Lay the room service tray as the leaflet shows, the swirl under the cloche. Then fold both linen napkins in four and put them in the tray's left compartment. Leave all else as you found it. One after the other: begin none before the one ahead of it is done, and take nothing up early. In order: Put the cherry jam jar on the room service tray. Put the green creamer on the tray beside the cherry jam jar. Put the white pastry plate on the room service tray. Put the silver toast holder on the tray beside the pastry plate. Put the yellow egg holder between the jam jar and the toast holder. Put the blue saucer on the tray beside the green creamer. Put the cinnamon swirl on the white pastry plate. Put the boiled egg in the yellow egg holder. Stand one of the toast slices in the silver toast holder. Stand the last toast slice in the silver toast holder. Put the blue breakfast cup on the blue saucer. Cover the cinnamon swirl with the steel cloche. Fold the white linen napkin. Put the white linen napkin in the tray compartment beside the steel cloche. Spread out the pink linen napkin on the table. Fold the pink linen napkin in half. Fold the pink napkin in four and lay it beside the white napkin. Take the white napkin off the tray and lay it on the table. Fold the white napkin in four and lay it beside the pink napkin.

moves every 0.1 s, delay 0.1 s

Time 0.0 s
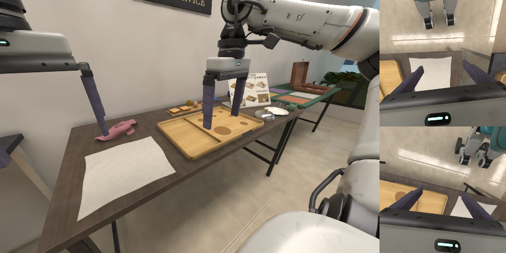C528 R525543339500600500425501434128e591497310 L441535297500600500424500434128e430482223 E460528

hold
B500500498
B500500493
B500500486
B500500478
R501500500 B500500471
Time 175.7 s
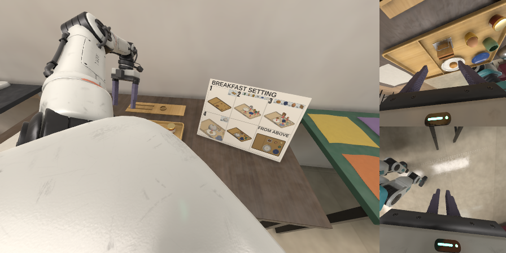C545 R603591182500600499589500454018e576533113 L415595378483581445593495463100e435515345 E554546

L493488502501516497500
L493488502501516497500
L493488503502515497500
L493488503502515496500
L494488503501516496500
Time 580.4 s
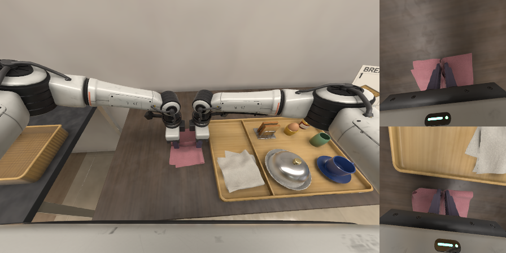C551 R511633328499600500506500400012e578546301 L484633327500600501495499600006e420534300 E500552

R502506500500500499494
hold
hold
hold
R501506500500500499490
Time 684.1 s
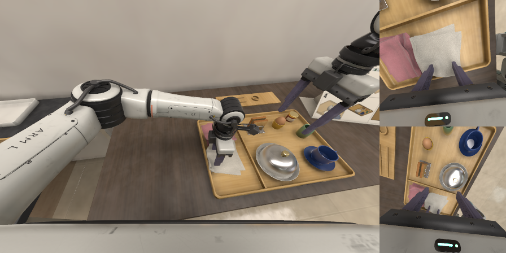C551 R587578319493600498533501405090e631529259 L528627309501600500502500400061e454545300 E500552

R508497500 L501507499500500501500
R504499500 L501504500
R502500500
hold
hold
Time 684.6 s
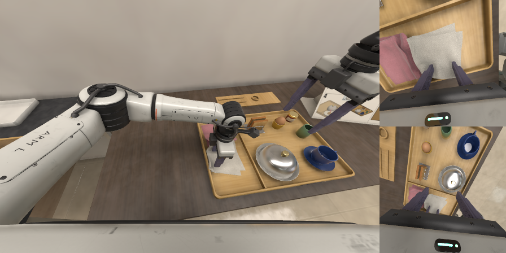C551 R589577319493600498533501405090e632529259 L529628309500600500502500400061e455546300 E500552

hold
L500501500
hold
L499502500
hold
L500501500
L500501500
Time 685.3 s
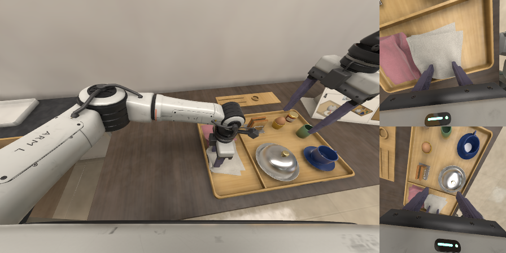C551 R589577319493600498533501405090e632529259 L528629309500600500502500400061e455546300 E500552

L500502500
hold
L501501500
L502501499500499500500
L502502497
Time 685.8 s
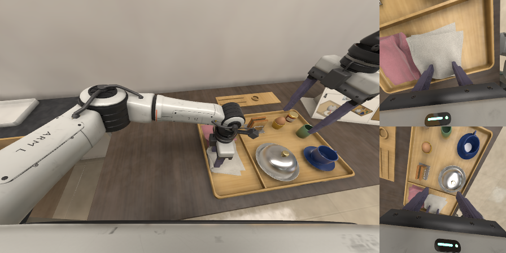C551 R589577319493600498533501405090e632529259 L529630309500600500503500400061e456547300 E500552

L502502497500498500500
L503501496500498500500
L504501495500497500500
L505502495500497500500
L505502495500497500500
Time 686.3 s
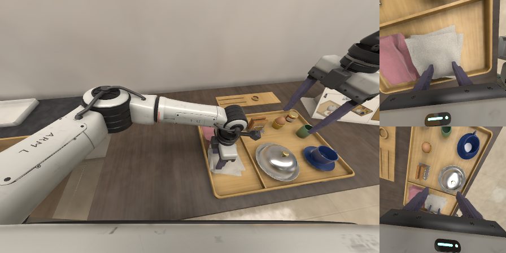C551 R589577319493600498533501405090e632529259 L531630306500600500508500400061e457547299 E500552

L504502495500497500500
L504503495500497500500
L504503495500497500500
L504502495500497500500
L504503495500497500500
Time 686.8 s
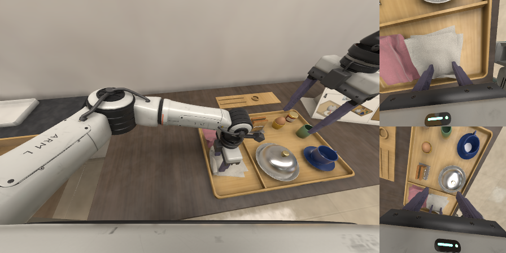C551 R589577319493600498533501405090e632529259 L533631304500600500513500401061e460548299 E500552

L504503496
L503503497500499500500
L502503498500499500500
hold
L500503499
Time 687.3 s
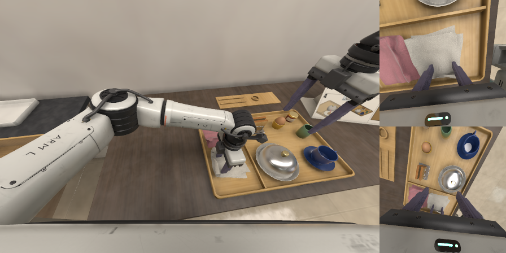C551 R589577319493600498533501405090e632529259 L534631303500600500516500401060e461548298 E500552

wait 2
L500500500
hold
L500498500
L501495500
L501491500
L500489500
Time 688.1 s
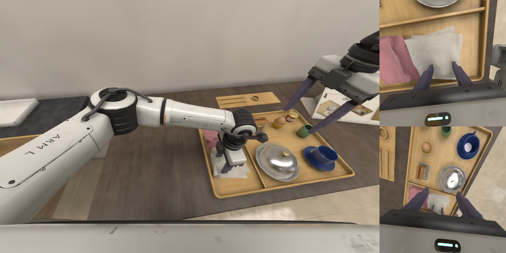C551 R589577319493600498533501405090e632529259 L534628303500600500516500401061e461547299 E500552

L500487501
L500484501
L500481500500499499500
L499479499
L497475499500499499500
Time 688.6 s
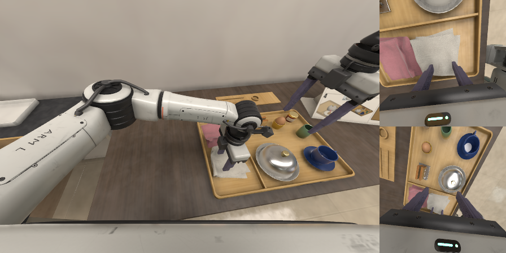C551 R589577319493600498533501405090e632529259 L534620303501600500516500401061e459542300 E500552

L496473499500499499500
L497482499
hold
L500500500
hold
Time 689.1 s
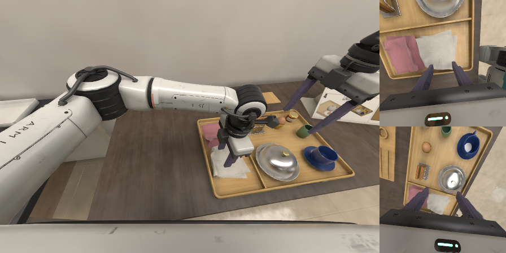C551 R589577319493600498533501405090e632529259 L533611302502600501517500402061e457538301 E500552

L499497500500499500530
L496484499
L492471498500499499500
L488467497500498498500
L486469496500498498500
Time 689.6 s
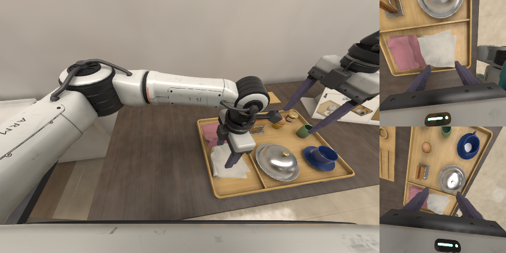C551 R589577319493600498533501405090e632529259 L530603302503600501519500402091e452533302 E500552

L485472496500498498500
L483474496500498499500
L480476496500498499500
L478478495500498499500
L477480494500498499500
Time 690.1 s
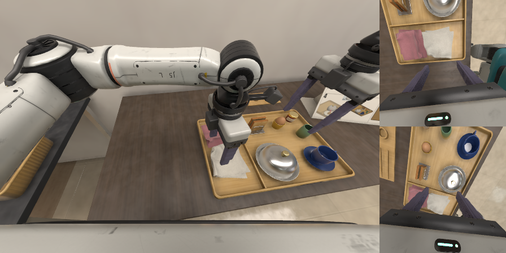C551 R589577319493600498533501405090e632529259 L521588299507600502523500403091e440526302 E500552

L478482494500498499500
L480485495
L481488495499499500500
L484490497
L487492497500499500500
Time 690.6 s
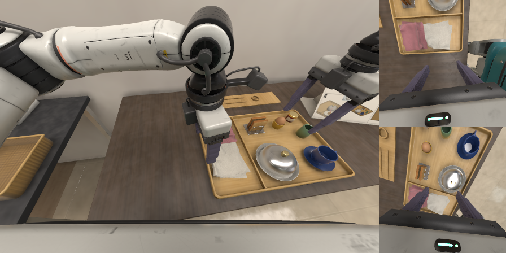C551 R589577319493600498533501405090e632529259 L510579296509600502526500403091e429523301 E500552

L493496498500499500500
hold
L500500500
hold
hold
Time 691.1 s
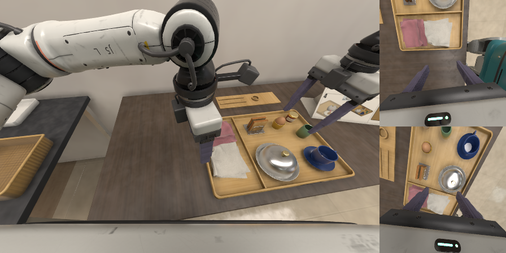C551 R589577319493600498533501405090e632529259 L507578296509600502527500404091e427522301 E500552

hold
hold
hold
hold
hold
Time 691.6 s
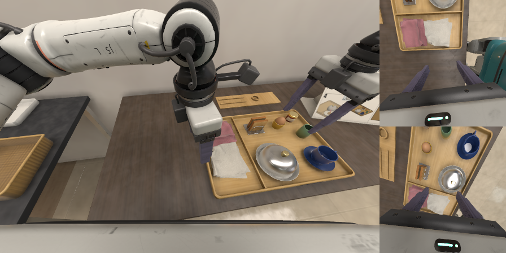C551 R589577319493600498533501405090e632529259 L507578296509600502527500404091e427522301 E500552

hold
hold
hold
hold
hold
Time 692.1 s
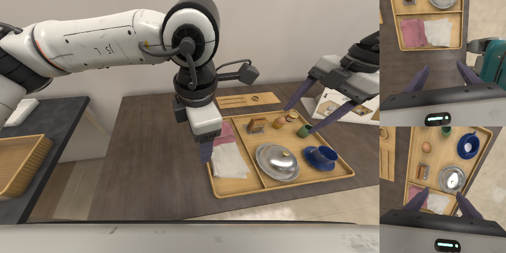C551 R589577319493600498533501405090e632529259 L507578296509600502527500404091e427522301 E500552

done
